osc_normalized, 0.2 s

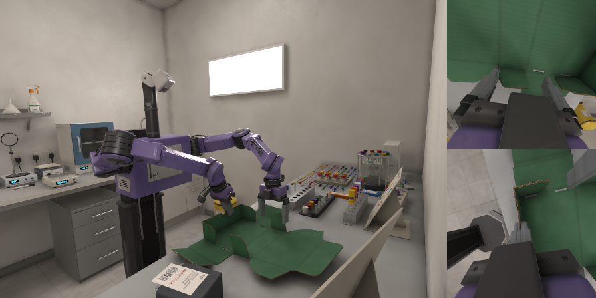R 449 62 865, 4 40 -91, 100 -9 1, 3. L 616 127 861, 1 0 -100, -100 9 -1, 94. Base. Camera 1050 -680 1262, -63 76 -14, 77 64 -4

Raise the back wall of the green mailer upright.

[0.002, -0.003, 0.000, 0.000, 0.000, 0.000, 1.00, -0.115, 0.011, 0.079, 0.000, 0.000, 0.000, -1.00, 0.000, 0.000, 0.000]
